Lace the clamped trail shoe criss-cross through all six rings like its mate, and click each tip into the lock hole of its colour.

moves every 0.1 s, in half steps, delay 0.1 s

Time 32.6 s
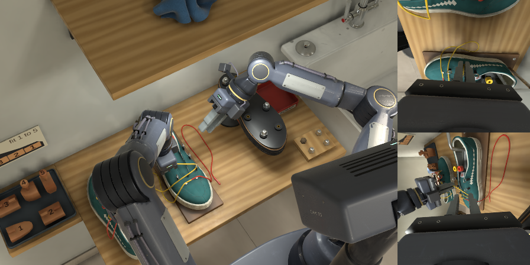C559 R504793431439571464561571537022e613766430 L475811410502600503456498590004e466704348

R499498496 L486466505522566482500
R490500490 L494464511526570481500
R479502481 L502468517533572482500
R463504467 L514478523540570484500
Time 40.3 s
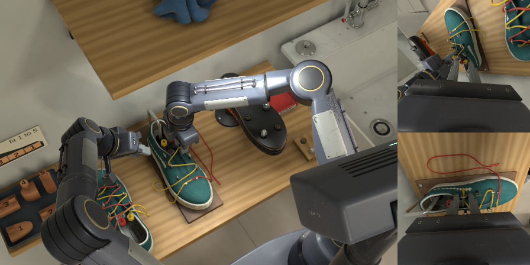C559 R488810428499600500551500414022e566734426 L465786410549582530414550507022e449701324

R518502508
R510500504
hold
hold
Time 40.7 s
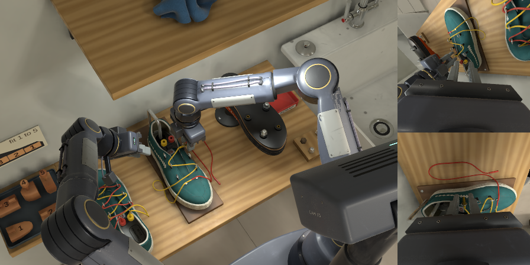C559 R493811430499600500551500414022e569733427 L465786410549582530414550507022e449701324

hold
R503498497500500500478
hold
R501498499
hold
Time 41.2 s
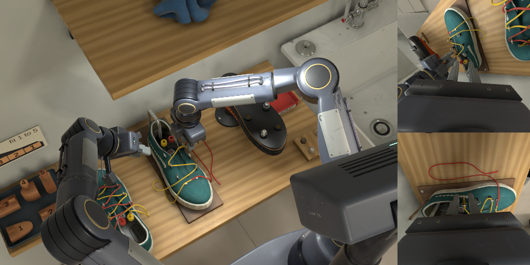C559 R493811430500600500551500414018e569733427 L465786410549582530414550507022e449701324

hold
hold
R504500502 L501498499496496498500
R510500504 L501498499492486494500
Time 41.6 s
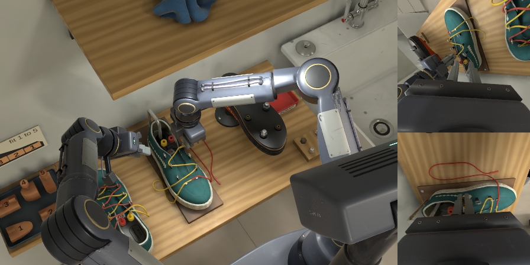C559 R493811430500600500551500414004e569733427 L465786410549582529414550506022e449701324

R524498513e517506506 L501500499483470488500
R539492521e532502508 L503500497472454482500
R553486530 L503498497464444476500
R561478535 L501496499461438474500
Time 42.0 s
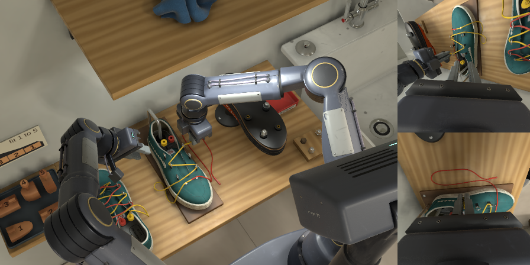C559 R498810434499600500552500414004e574734428 L465787410550581529421557476022e450701325

R553470530496500507500 L501498499461436474500
R532462516488500517500 L501500499461434474500
R504460499481500529500 L503500497458434474500
R474464481475500540500e556530510 L501498499458436474500
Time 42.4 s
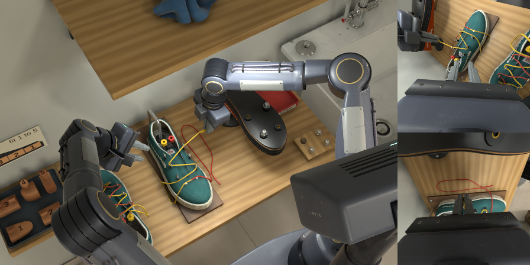C559 R507804439491599495551500414004e587730428 L465787410552580530456555429022e453699327

R453470471472500546500e545550515 L504498502460436472506
R443480463472500546500 L513498507462436472500
R447486465476500539500 L525498518465442469500
R461490474482500531500 L543496534467446465500
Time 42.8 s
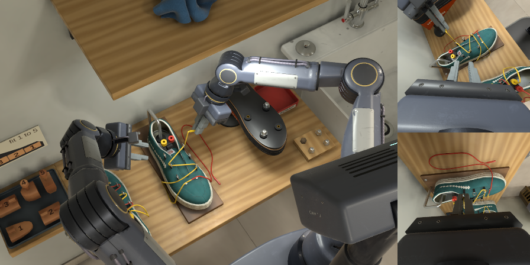C559 R497798433461589476552500414004e596738430 L466786411554578531505534406022e456698329

R476494484490500518500 L556496544473452463500
L562496548475456463500
L556496541481464468500
L543496531486474477500
